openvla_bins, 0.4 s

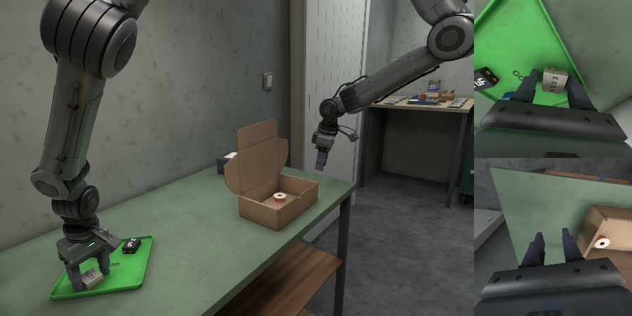R 302 23 1051, -7 90 44, -44 37 -82, 34. L -341 277 683, -6 91 40, -57 30 -76, 56. Base. Camera 483, -6 -94 -32

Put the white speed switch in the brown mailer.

128 128 128 128 128 128 93 128 128 128 128 128 128 135 128 128 128
